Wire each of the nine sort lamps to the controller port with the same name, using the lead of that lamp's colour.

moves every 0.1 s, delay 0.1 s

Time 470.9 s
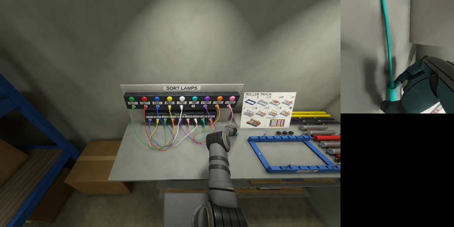C541 R634679400570571494508500600017t513519604i513560605m506536563e555604327 E500542

hold
R501500500t500502501i500497500
R501499500t500504500i500495500
Rt501505500i501494500
Rt501505500i501494500
Rt500504500i500494500
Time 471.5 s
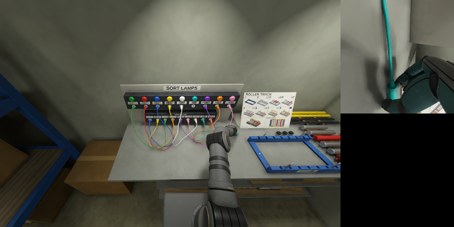C541 R634679400570571495508500600010t513523604i513554606m506536563e555604327 E500542

Rt500504500i500494500
Rt500504500i501494500
Rt500502500i500498500
Rt501508498i502490497m500500499
Rt502516494i503482492m500500497
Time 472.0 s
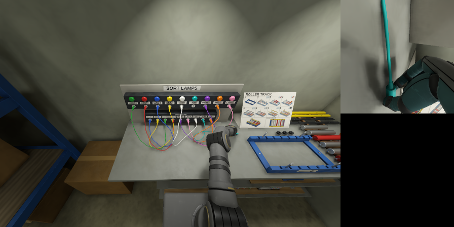C541 R634679400570571495508500600005t513526605i513550606m506536563e555604327 E500542

Rt503523490i505476488
R500498499t502520492i504480491m500500497
R500490495t501512496i502489496m500500497
R499479489500499500500
R499467480500497500500i502489496m500500497
